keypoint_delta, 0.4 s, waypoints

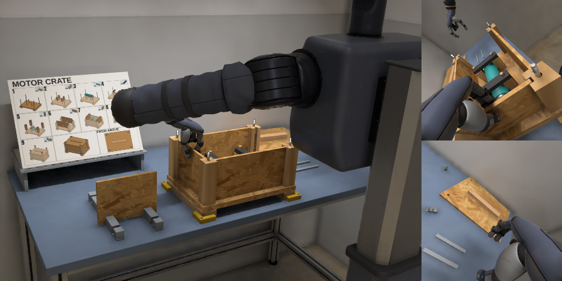R 452 537 1741, 0 100 0, -48 0 88, 63, tips 15 8 124, 24 85 125, 6 85 125, -10 40 66, -21 39 59. L -35 568 1400, 4 100 3, -86 5 -51, 5, tips 14 -37 125, 21 -57 126, 4 -57 127, -10 -40 66, -22 -39 60. Base. Camera 737, 2 35 94, 100 -4 0

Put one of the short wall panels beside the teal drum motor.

R500500500502500496498500504t500500500i500500500m500499500r500500499l500500500 L500501500504499501497499497t500500500i500500500m500500500r500500500l500500500 B500500500
